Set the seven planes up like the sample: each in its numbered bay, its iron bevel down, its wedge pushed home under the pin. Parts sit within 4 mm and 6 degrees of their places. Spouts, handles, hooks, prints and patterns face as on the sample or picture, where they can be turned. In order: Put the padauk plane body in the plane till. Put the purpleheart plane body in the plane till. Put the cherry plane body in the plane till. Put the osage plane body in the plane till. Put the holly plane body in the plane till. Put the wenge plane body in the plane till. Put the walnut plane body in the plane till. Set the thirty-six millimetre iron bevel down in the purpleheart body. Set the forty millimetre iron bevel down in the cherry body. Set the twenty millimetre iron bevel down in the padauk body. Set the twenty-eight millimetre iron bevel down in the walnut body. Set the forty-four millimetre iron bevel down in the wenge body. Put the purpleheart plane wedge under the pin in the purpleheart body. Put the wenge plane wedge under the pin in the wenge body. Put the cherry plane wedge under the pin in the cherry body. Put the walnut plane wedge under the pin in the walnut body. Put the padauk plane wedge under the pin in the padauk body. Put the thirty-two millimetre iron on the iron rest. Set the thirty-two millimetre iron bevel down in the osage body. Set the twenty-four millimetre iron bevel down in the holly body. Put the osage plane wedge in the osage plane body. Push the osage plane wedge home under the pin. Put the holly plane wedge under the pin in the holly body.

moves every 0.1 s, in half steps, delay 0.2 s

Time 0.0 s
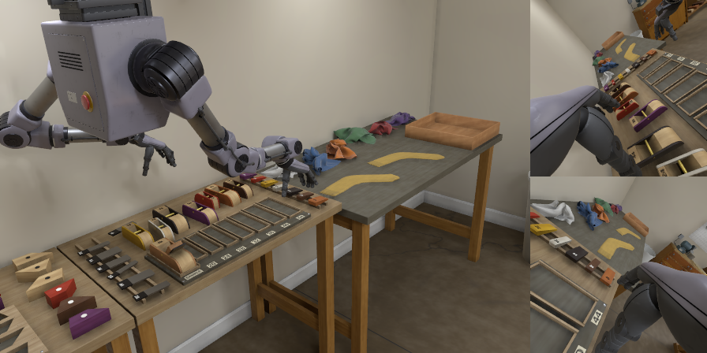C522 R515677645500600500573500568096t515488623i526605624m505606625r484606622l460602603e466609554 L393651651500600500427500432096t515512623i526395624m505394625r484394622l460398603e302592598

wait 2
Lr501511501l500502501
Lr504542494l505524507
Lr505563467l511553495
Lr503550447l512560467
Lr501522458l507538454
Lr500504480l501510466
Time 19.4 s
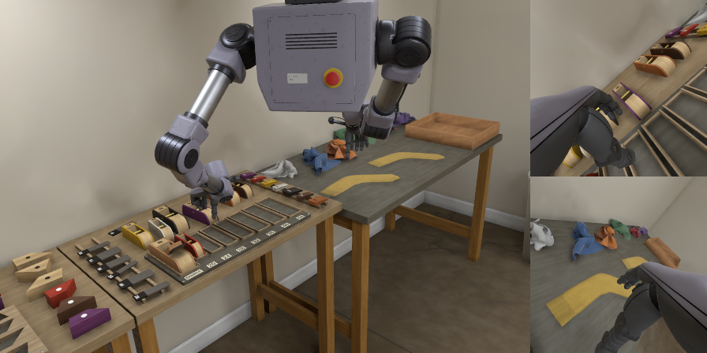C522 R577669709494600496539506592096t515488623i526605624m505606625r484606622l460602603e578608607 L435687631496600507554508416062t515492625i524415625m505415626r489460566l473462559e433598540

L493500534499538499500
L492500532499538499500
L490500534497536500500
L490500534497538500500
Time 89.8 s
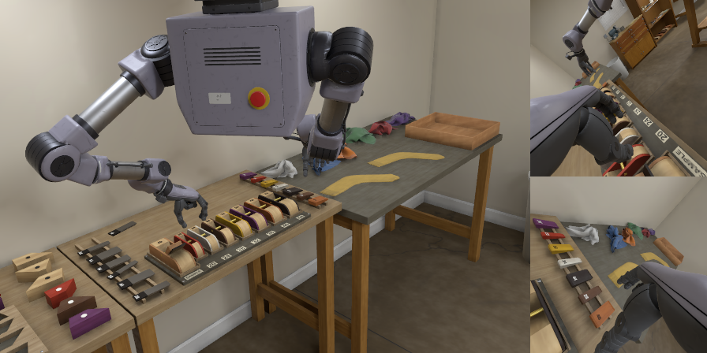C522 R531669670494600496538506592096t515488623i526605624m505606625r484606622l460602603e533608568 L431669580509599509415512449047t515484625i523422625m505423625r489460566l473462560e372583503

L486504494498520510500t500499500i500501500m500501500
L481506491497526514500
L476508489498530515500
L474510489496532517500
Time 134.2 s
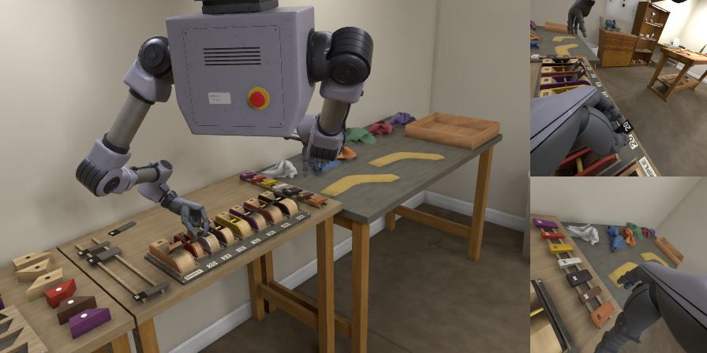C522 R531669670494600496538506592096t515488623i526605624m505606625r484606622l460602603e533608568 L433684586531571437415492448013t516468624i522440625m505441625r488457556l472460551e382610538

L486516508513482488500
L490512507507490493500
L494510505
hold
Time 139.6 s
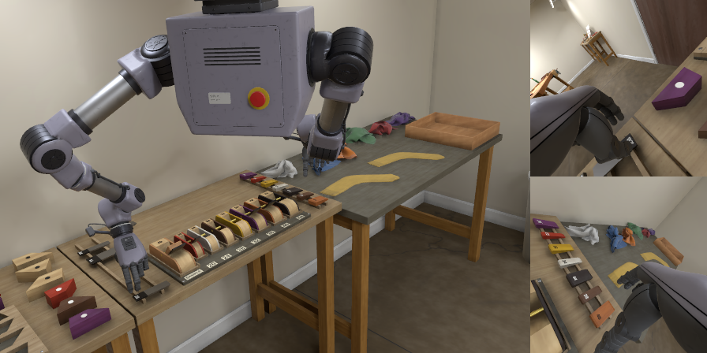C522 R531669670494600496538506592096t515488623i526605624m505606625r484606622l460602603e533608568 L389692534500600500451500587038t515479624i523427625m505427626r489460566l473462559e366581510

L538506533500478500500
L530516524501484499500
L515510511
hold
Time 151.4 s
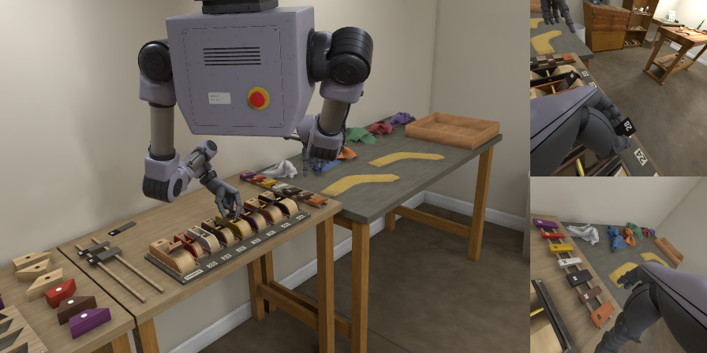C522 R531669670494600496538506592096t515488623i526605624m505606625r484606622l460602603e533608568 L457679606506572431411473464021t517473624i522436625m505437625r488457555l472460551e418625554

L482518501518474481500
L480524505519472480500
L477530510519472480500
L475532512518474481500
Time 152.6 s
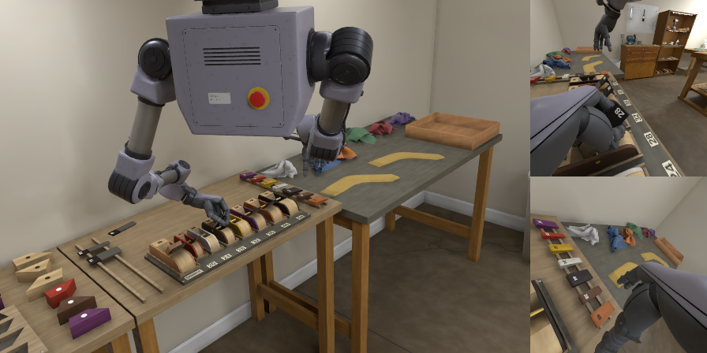C522 R531669670494600496538506592096t515488623i526605624m505606625r484606622l460602603e533608568 L451690611542580457425505434000t516454619i521446623m505460616r488457555l472460551e399620545

L503504497499500499500t504472483i498519491m500505497
L504506496503500503500t501490495i499507497m500501499
L507506493508500509500t500500499i500500499m500499500
L509506492511498515500t500500499i500499500m500499500
L510504491513498518500i500501500
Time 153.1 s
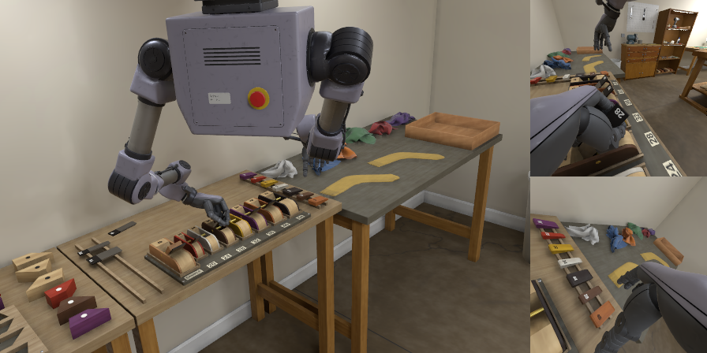C522 R531669670494600496538506592096t515488623i526605624m505606625r484606622l460602603e533608568 L451690611540582459425504434000t517455620i521446624m505460617r488457555l472460551e400620542

L509502489518498519500i500501500
L510502491518498519500t499501500i500499499m500497500
L509502492518498519500t499506501i501494499m500491501r500501501l500500501
L509502495518498519500t499505502i500496500m500488504r500502503l500501503
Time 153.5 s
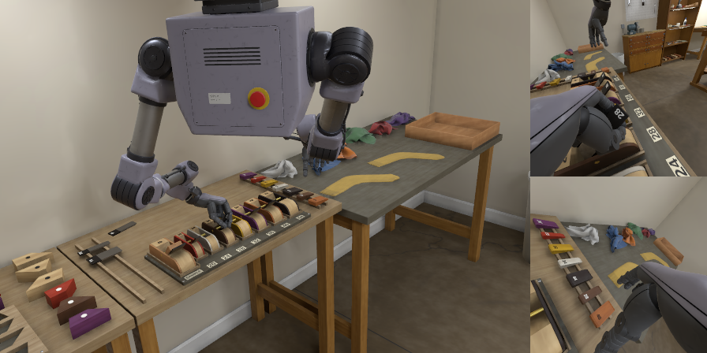C522 R531669670494600496538506592096t515488623i526605624m505606625r484606622l460602603e533608568 L452691609531590469426502433000t517456619i521444624m505459617r488457555l472460551e403621536

L507502493515498516500t499509503i501494501m500485505r500502504l500502503
L506502495512498513500t499508503i500495502m500485506r500501505l500501504
Lt499513503i501492501m500487504r500501505l500501504
L500500500503500503500t499517503i501491501m500488503r500501505l500501504
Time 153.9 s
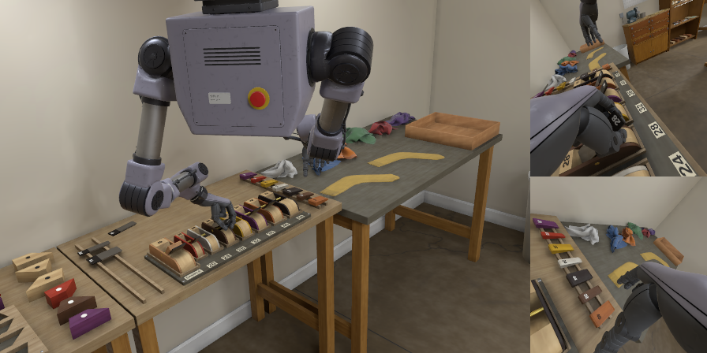C522 R531669670494600496538506592096t515488623i526605624m505606625r484606622l460602603e533608568 L453692608518597482427501432007t516463622i522438624m505445621r488459559l473461554e413622526

Lt499516502i501491501m500486503r500501504l500501503
Lt500507500m500486502
Lt500501500i500498500m500487502l500500501
Lm500490502r500500501l500500501
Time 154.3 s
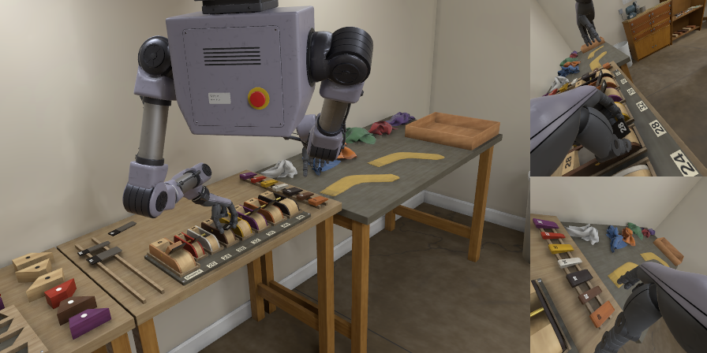C522 R531669670494600496538506592096t515488623i526605624m505606625r484606622l460602603e533608568 L453692608515598484427500432033t515479625i523428625m505434624r489460564l473462558e413622525

Lt500499500m500501501
Lm500505500
hold
hold
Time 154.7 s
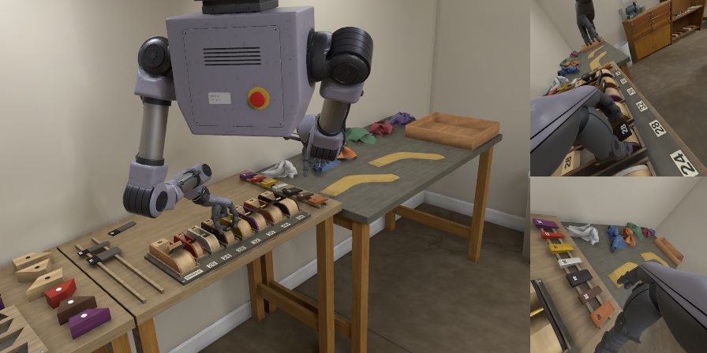C522 R531669670494600496538506592096t515488623i526605624m505606625r484606622l460602603e533608568 L453692608515598484427500432041t515480625i523427625m505423626r489460566l473462559e413622525

hold
Lt500498500i500502500m500502500
Lt500495500i500505500m500506500
hold
Lt500495500i500505500m500506500
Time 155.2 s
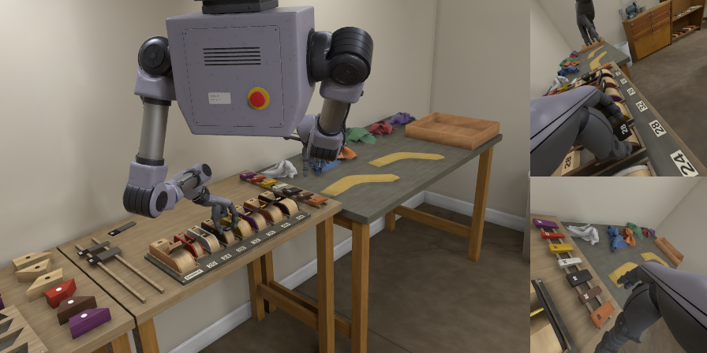C522 R531669670494600496538506592096t515488623i526605624m505606625r484606622l460602603e533608568 L453692608515598484427500432035t515478625i523429625m505429626r489460566l473462559e413622525

Lt500495500i500505500m500506500
Li500505500m500501499
Lt500499500i500501500m500502499
Lt502479494i499510497m500512495r500500499l500500499
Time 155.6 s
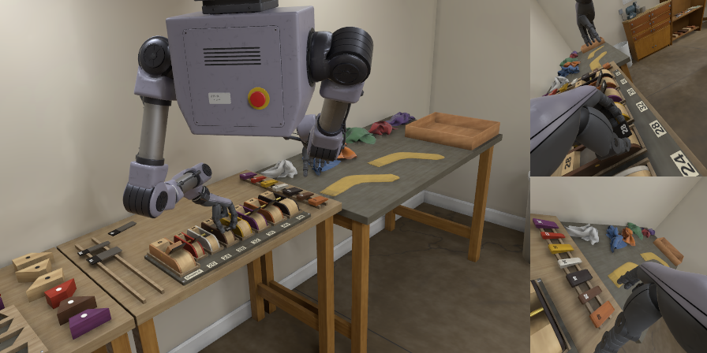C522 R531669670494600496538506592096t515488623i526605624m505606625r484606622l460602603e533608568 L454692608515598484427500432026t515474625i522434626m505432626r489460566l473462559e413622525

Lt504462483i498519493m500521491r500500497l500500497
Lt504462483i498519493m500521491
Lt505459480i498521492m500524489r500500497
Lt504464484i498519493m500522490r500500497l500500498
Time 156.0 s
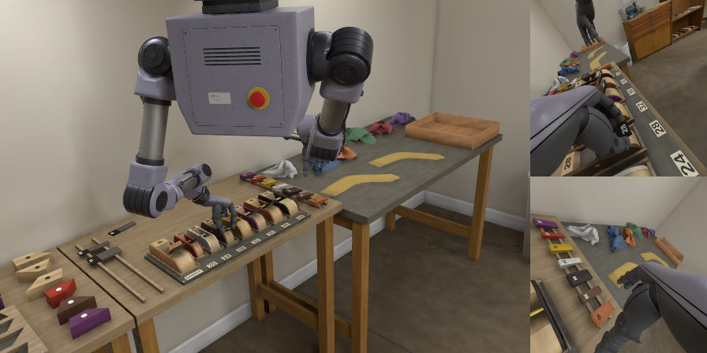C522 R531669670494600496538506592096t515488623i526605624m505606625r484606622l460602603e533608568 L453692608515598484427500432023t515471624i522435625m505432626r489460564l473462557e413622525

Ll500500498
Lr500500497l500500498
Ll500499498
Lr500499497l500499498
hold
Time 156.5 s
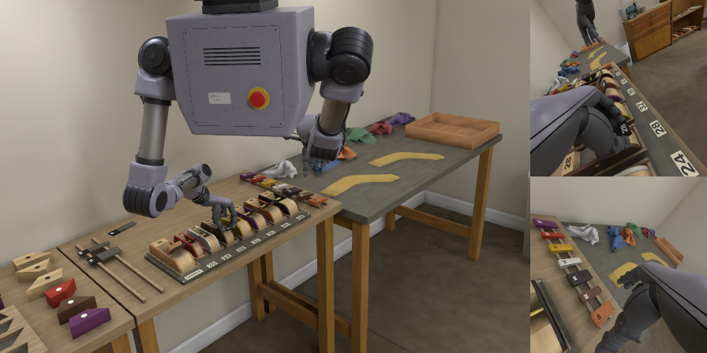C522 R531669670494600496538506592096t515488623i526605624m505606625r484606622l460602603e533608568 L453692608515598484427501432023t515471624i522435625m505432626r489460559l473462554e413622525

Lr500499498l500499498
L501494499
L501478499499500501500
L500466500492502500500r500499499l500499499
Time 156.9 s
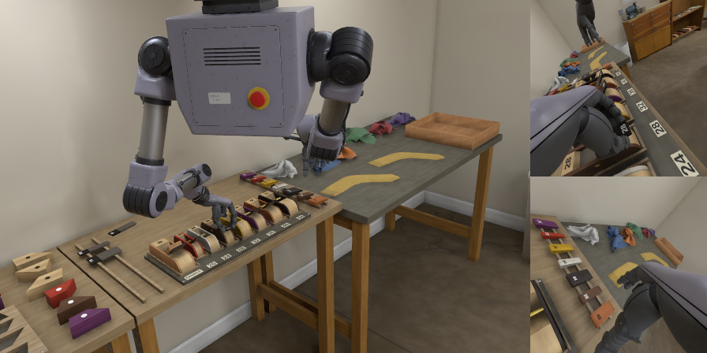C522 R531669670494600496538506592096t515488623i526605624m505606625r484606622l460602603e533608568 L453692608515598484427500432023t515471624i522435625m505432626r488459557l472461552e413622525

L501468501482508498500t505460480i498522492m500525488
L504474502475512496500t507456476i498524490m500527486r500499499
L506472500471512494500t508452471i498527488m500529483
L507472499469512496500t508453472
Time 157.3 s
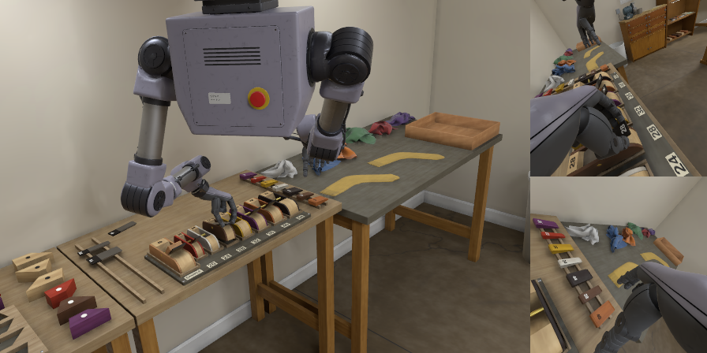C522 R531669670494600496538506592096t515488623i526605624m505606625r484606622l460602603e533608568 L454686608516595475424495435023t514471624i522435625m505432627r488458556l472460551e412622527

L509474498470512497500m500530483
L510476496469514499500
L509476495469514499500
L512478495469512499500
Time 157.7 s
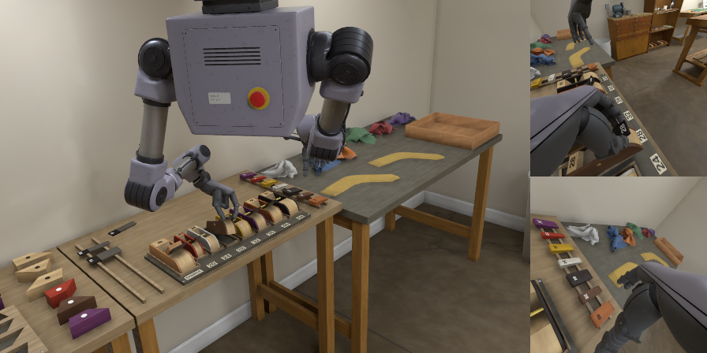C522 R531669670494600496538506592096t515488623i526605624m505606625r484606622l460602603e533608568 L456680606515586452418483445022t514470624i522434625m505432627r488457556l472460551e411624538

L512480492470512500500
L512482492473512500500
L509490495479510500500
L506498497487506501500
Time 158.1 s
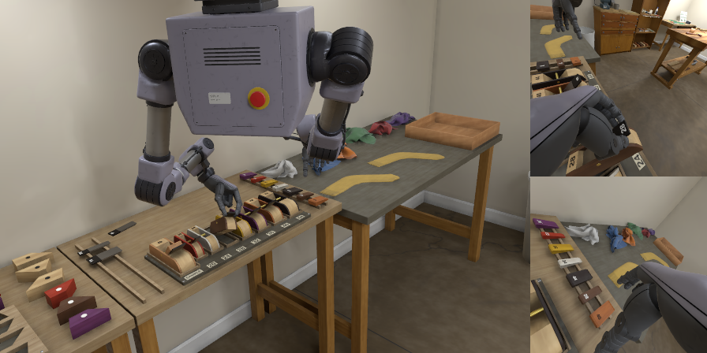C522 R531669670494600496538506592096t515488623i526605624m505606625r484606622l460602603e533608568 L458675603509571430413472460022t514470624i522434625m505432627r488457556l472460551e416625550

hold
L500498500
L500498500
hold
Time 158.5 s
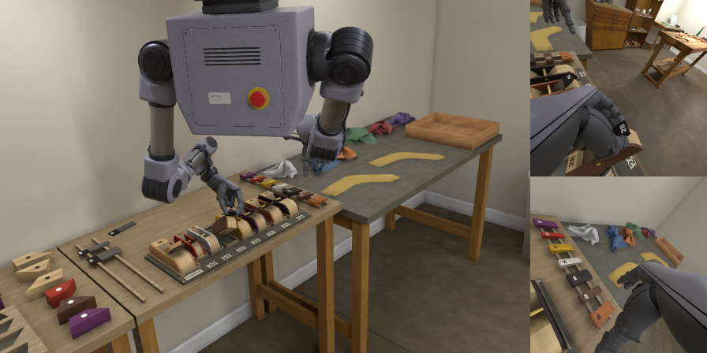C522 R531669670494600496538506592096t515488623i526605624m505606625r484606622l460602603e533608568 L459674602507567426412469464022t514470624i522434625m505432627r488457556l472460551e418625552

hold
L499498501507498502500t510453472
L496496501514494503500
L493498501522492504500
L490502501528490504500
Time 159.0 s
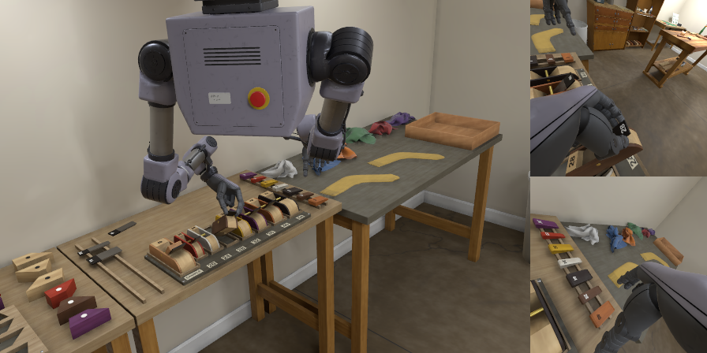C522 R531669670494600496538506592096t515488623i526605624m505606625r484606622l460602603e533608568 L459674603507570429413470462022t514470624i522434625m505432627r488457556l472460551e418625551

L492504500528492504500
L494504500522494504500
L496506501521494502500
L494506503518494502500
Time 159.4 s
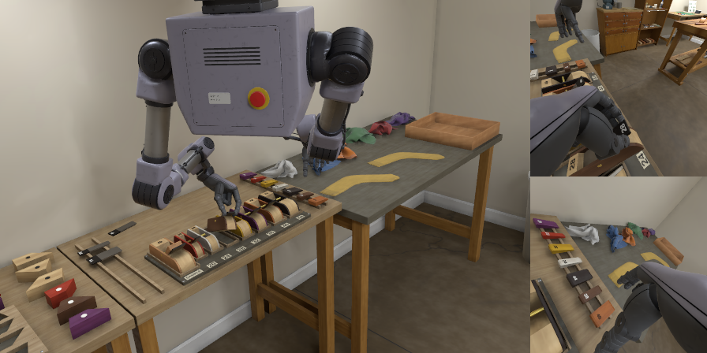C522 R531669670494600496538506592096t515488623i526605624m505606625r484606622l460602603e533608568 L457676603509583446416477450022t515470624i522434625m505432627r488457556l472460551e414625541

L496508501518492502500
L496508501520492504500
L496508501520494504500
L497508503521494502500t508454473m500530482
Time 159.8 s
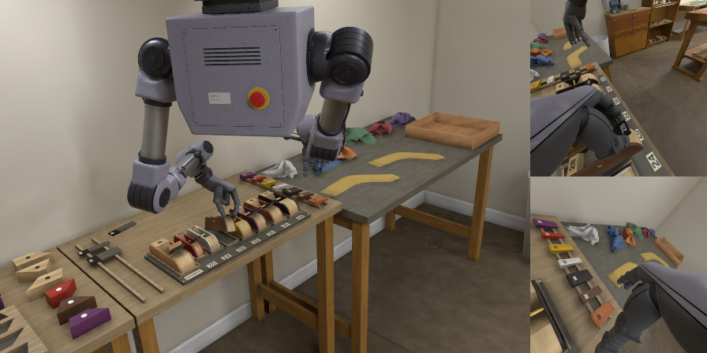C522 R531669670494600496538506592096t515488623i526605624m505606625r484606622l460602603e533608568 L456678604511590458420483443022t516470624i522434625m505432627r488457556l472460551e413624533

L496510501521494502500
L496512501520494504500
L496512504520494504500
L496514504521494502500
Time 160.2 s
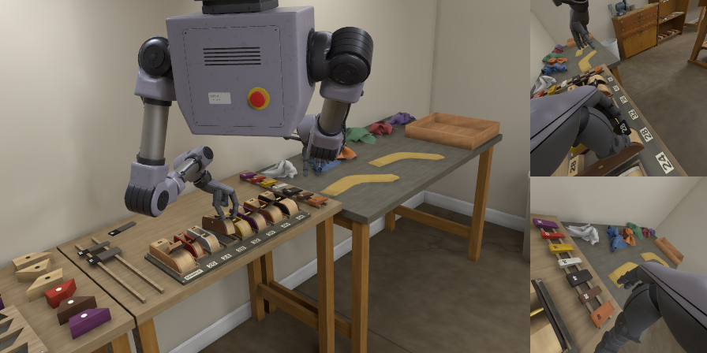C522 R531669670494600496538506592096t515488623i526605624m505606625r484606622l460602603e533608568 L455680605511595471422490438022t517471624i522434625m505433627r488457556l472460551e414623528

L494518503525492504500
L496522504529490506500
L497520503528490504500t505453473m500523487
L496514504521492502500
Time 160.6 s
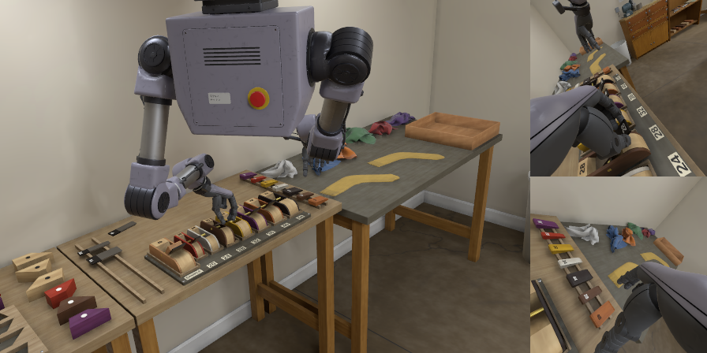C522 R531669670494600496538506592096t515488623i526605624m505606625r484606622l460602603e533608568 L454684607510599489426500433020t518471624i522434625m505437624r488457556l472460551e416621521

L496508501510496502500
hold
hold
hold
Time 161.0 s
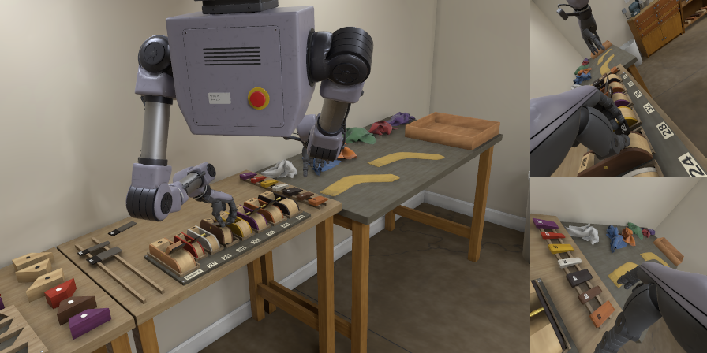C522 R531669670494600496538506592096t515488623i526605624m505606625r484606622l460602603e533608568 L453687608508600502429507430020t516470624i522434625m505437625r488457556l472460551e419620514

L500504500493500498500
L499508499485500498500
L497510500480500496500
L497508500483500496500t507458475m500528483
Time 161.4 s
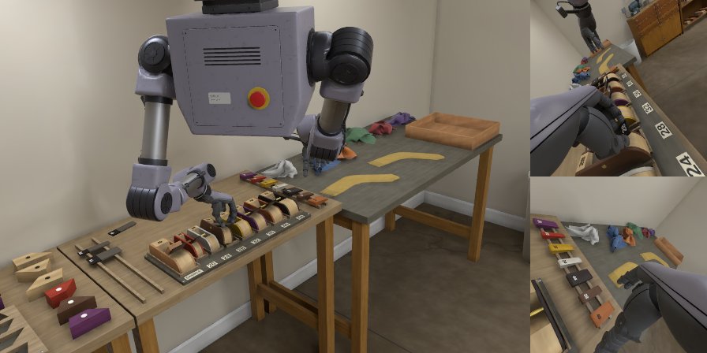C522 R531669670494600496538506592096t515488623i526605624m505606625r484606622l460602603e533608568 L453687607509600498429505429017t515468623i522437625m505435626r488457556l472460551e419620515

L497506500487500498500
L499506499492500497500t505468485i498520492m500523488
L499506496496500498500t502488497i499507498m500508497
Lt500501500i500499500m500499500
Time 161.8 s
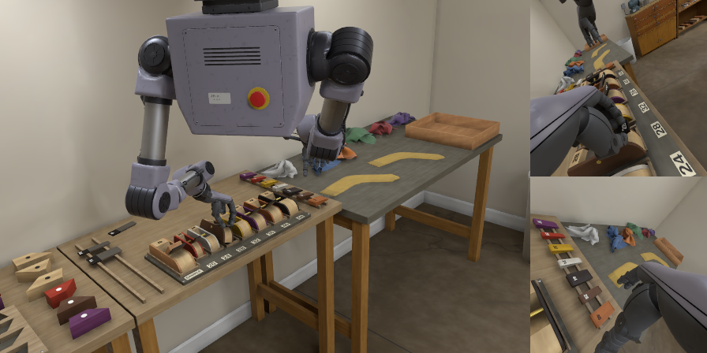C522 R531669670494600496538506592096t515488623i526605624m505606625r484606622l460602603e533608568 L453689607512599487429499429016t515466622i522436625m505434626r488457556l472460551e416621521

hold
Lt500501500i500499500m500499500
Lt500501500i500498500m500499500
Lt500504500i500496500m500497500
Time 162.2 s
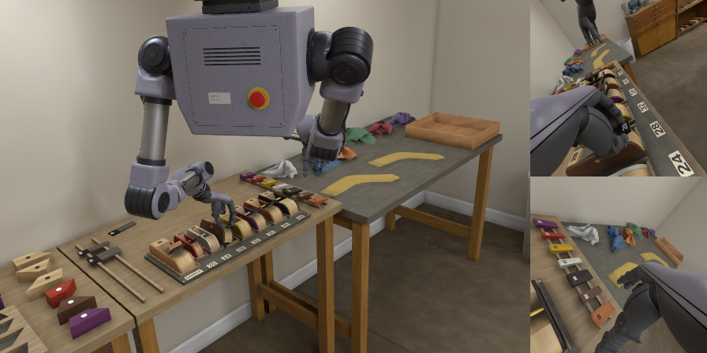C522 R531669670494600496538506592096t515488623i526605624m505606625r484606622l460602603e533608568 L453689607512598487429499429019t515467623i522435625m505432626r488457556l472460551e416621521

Lt500510501i501493500m500493500r500501503l500501502
Lt500515501i501491500m500490499r500502506l500501504
Lt500513501i501492500r500503507l500501504
Lt500506501m500498499r500501506l500501505
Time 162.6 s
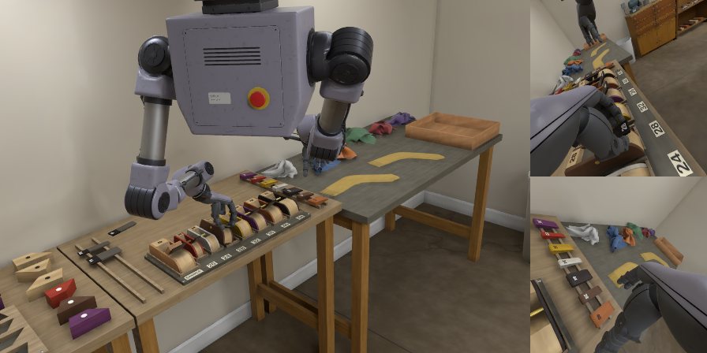C522 R531669670494600496538506592096t515488623i526605624m505606625r484606622l460602603e533608568 L453689607511598486429498429035t515476623i523428625m505426626r488459559l472461553e416621521

Lt500501501i500499500m500501500r500500504l500501504
Li500501500m500502500r500500503l500501504
hold
Lr500500501
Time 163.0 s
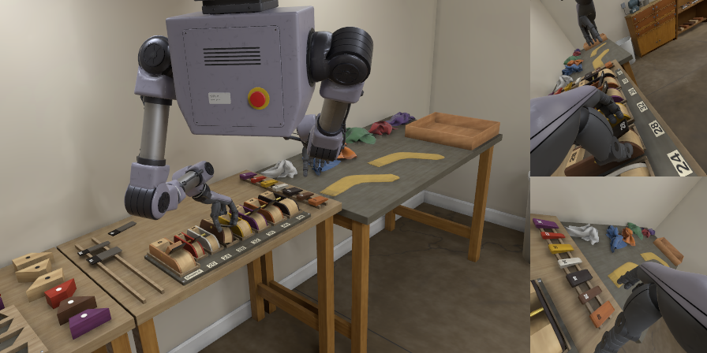C522 R531669670494600496538506592096t515488623i526605624m505606625r484606622l460602603e533608568 L453689607511598486429498429044t515482625i523424625m505424625r489460565l473462558e416621521

hold
hold
L494496514498502507500t500503500i500496500m500497500
L487490528498504515500t500504500m500496500
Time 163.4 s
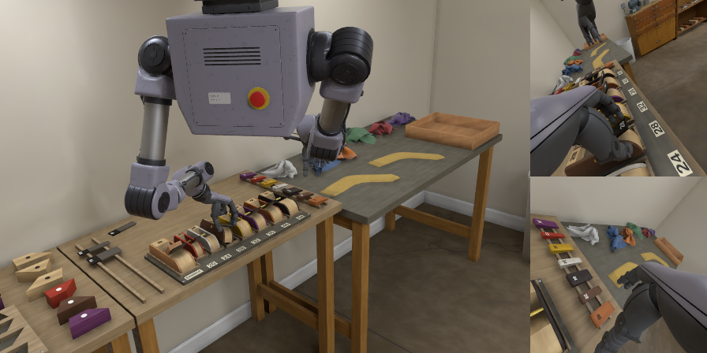C522 R531669670494600496538506592096t515488623i526605624m505606625r484606622l460602603e533608568 L453689607511598486429498429043t515482625i523425625m505424625r489460566l473462560e416621521

L484490536498506518500
L480496535496508520500
L477506532496508520500
L479512527498508518500
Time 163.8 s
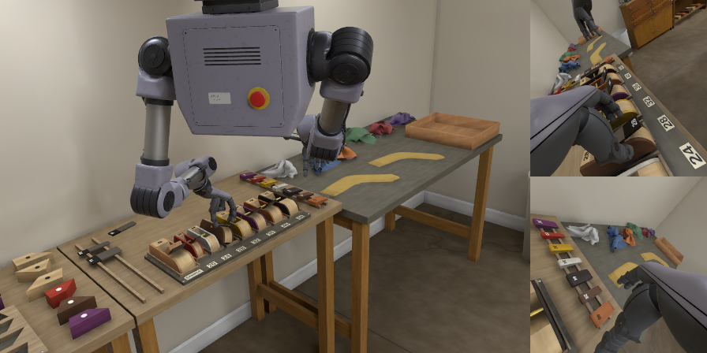C522 R531669670494600496538506592096t515488623i526605624m505606625r484606622l460602603e533608568 L449688613498599484427488433050t515486625i523421625m505420625r489460566l473462560e418624528

L485518514500506511500
L492522500500502506500
L493526493
L496522496
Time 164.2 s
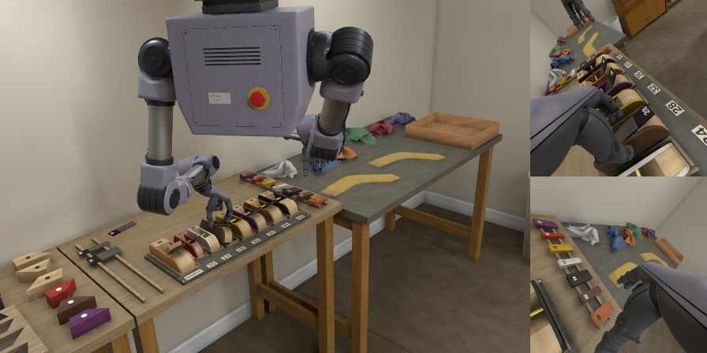C522 R531669670494600496538506592096t515488623i526605624m505606625r484606622l460602603e533608568 L445692616489598483426480436050t515486625i523421625m505420625r489460566l473462560e420625533

L496514496
Lt500495500i500503500m500502501
Lt500494500i500505500m500503501
Lt500494500
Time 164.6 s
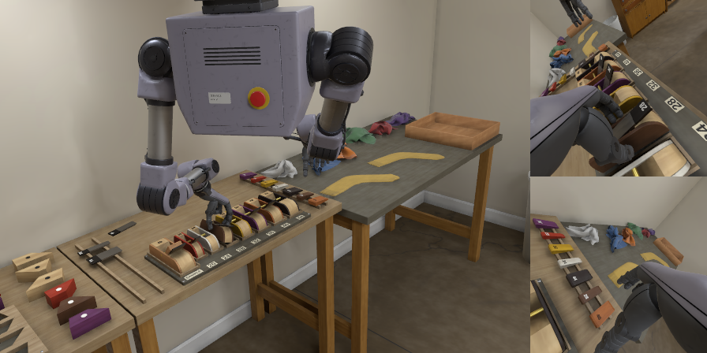C522 R531669670494600496538506592096t515488623i526605624m505606625r484606622l460602603e533608568 L445693616489598485426482436049t515486625i523421625m505422624r489460566l473462560e420625532

Lt500495500i500505500m500504501
Lt500500499i500505500m500498501
Lt500498499i500500501m500499500
Lt502477495i499508499m500507498r500500498l500500499
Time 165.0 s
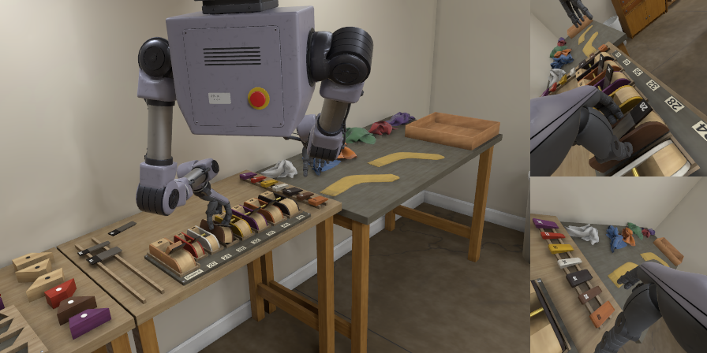C522 R531669670494600496538506592096t515488623i526605624m505606625r484606622l460602603e533608568 L445693616490598485426482436040t515482625i523427625m505427625r489460566l473462560e419625532

Lt504458485i499518495m500517494r500500497l500500497
Lt506447474i498527490m500524490r500500497
Lr500500497
Lt508448473i498527490m500525490r500500497l500500498
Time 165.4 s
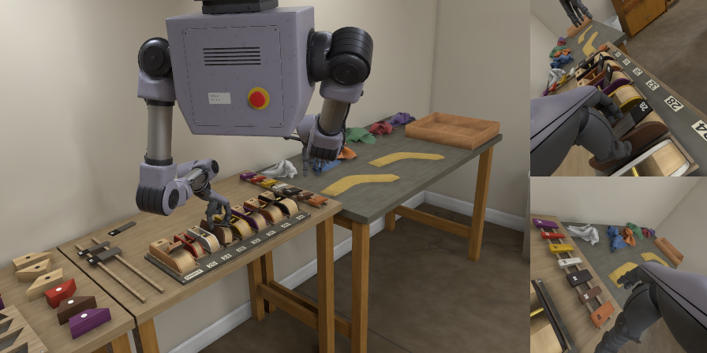C522 R531669670494600496538506592096t515488623i526605624m505606625r484606622l460602603e533608568 L445693616490598485426482436036t515479624i523428625m505427624r489460564l473462558e419625532

Li498526491m500525491r500500497l500500498
Lr500500497l500500498
Lr500499497l500500498
hold
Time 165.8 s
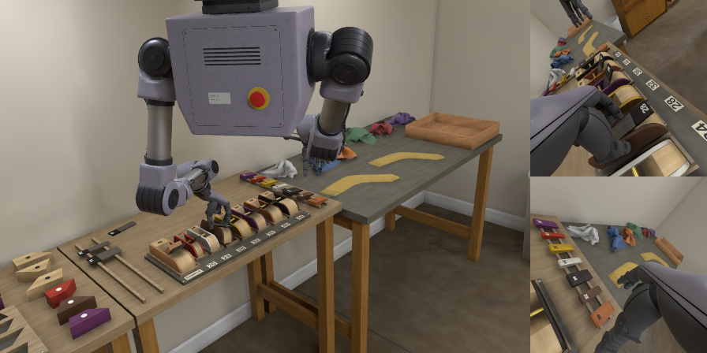C522 R531669670494600496538506592096t515488623i526605624m505606625r484606622l460602603e533608568 L445693616490598485426482435035t513479624i523429625m505428624r489460560l473462555e419625532

L497508497499500501500r500499498l500499498
L497502497503498500500
L497500497510496496500
L497496497516494491500t510448473i498527491m500526490r500499499l500499499
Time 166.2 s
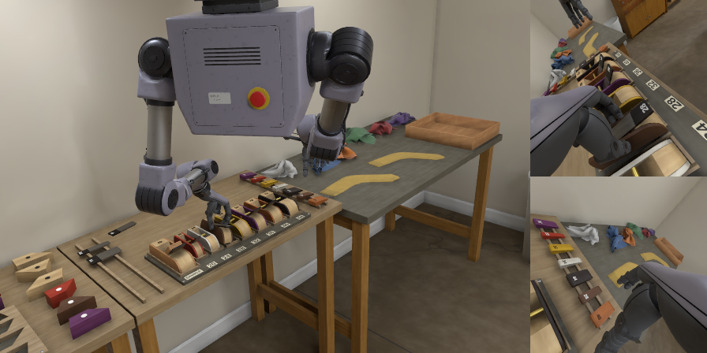C522 R531669670494600496538506592096t515488623i526605624m505606625r484606622l460602603e533608568 L445693616490599486425484435035t513478624i523428625m505428624r488459557l473462553e419625531

L497496497522494488500
L499496499525492488500
L499496499522494488500
L497498500516496491500
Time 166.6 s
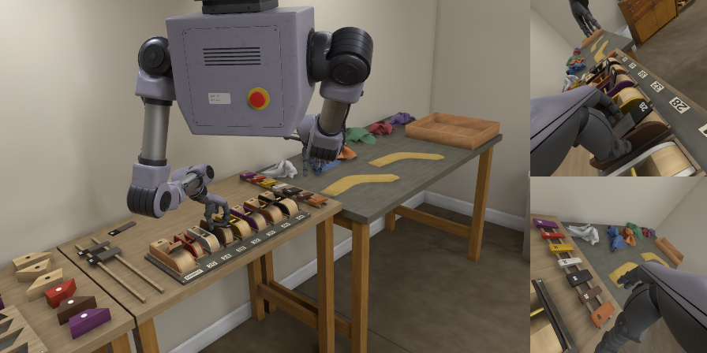C522 R531669670494600496538506592096t515488623i526605624m505606625r484606622l460602603e533608568 L444693616497600500428498431036t515478624i523428625m505428624r488458556l472460552e416623526

L499498501510498496500
L500498500504498499500
hold
hold
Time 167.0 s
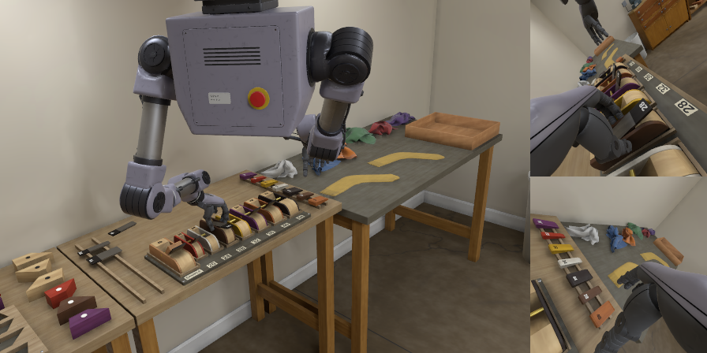C522 R531669670494600496538506592096t515488623i526605624m505606625r484606622l460602603e533608568 L444693616502599510430509429036t515478624i523428625m505428624r488458556l472460552e413621520

L501496501508506500500
L501494504514508501500
L500498503511506503500
L501504499507502505500
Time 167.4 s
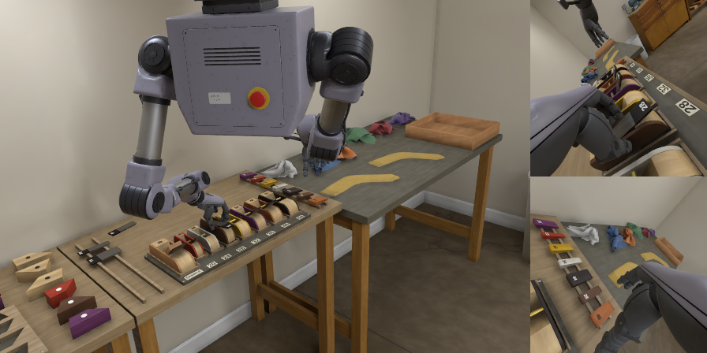C522 R531669670494600496538506592096t515488623i526605624m505606625r484606622l460602603e533608568 L444692617503599515428513432036t515478624i523428625m505428624r488458556l472460552e412620520

L506508495
L509508492
L504508499496500496500
L499510501493500493500
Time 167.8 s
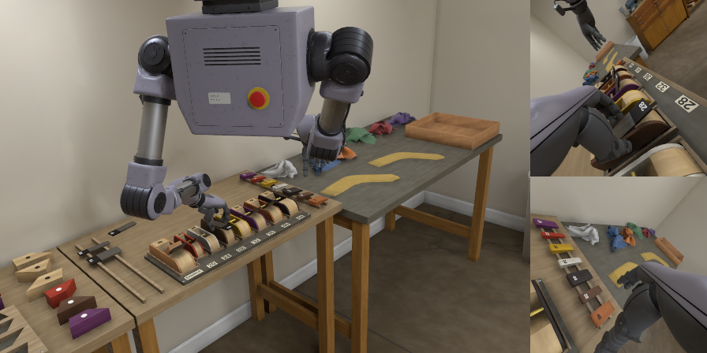C522 R531669670494600496538506592096t515488623i526605624m505606625r484606622l460602603e533608568 L445694616501598518427513433036t515478624i523428625m505428625r488458556l472460552e415620518

L494508505493500493500
L495506507493500493500
L497504506
hold
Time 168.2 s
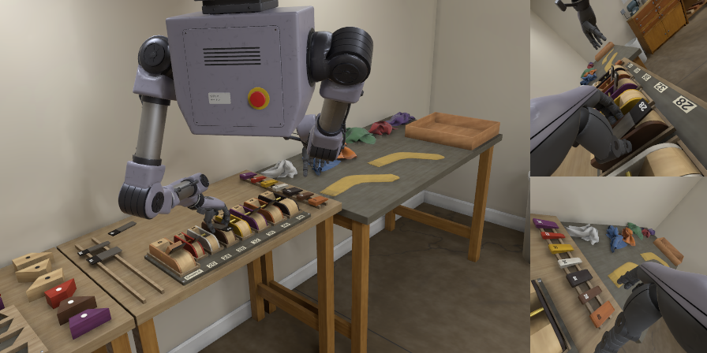C522 R531669670494600496538506592096t515488623i526605624m505606625r484606622l460602603e533608568 L445696617506599513427513432036t515478624i523428625m505428625r488458556l472460552e411621522

hold
Lt503471491i499514497m500513496
Lt500501500i500501500m500501500
Li500499500m500499500
hold
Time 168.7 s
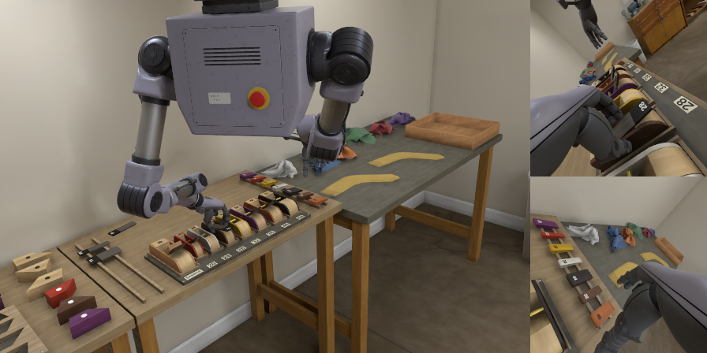C522 R531669670494600496538506592096t515488623i526605624m505606625r484606622l460602603e533608568 L445696617506599512428513432037t515479624i523428626m505427625r488458556l472460552e411621522

L499500499499500499500t500499500i500499500
Lt500500499i500499500m500499500
Lt500503499i500496500m500496500
Lt500507500i501493500m500492500r500501505l500501504
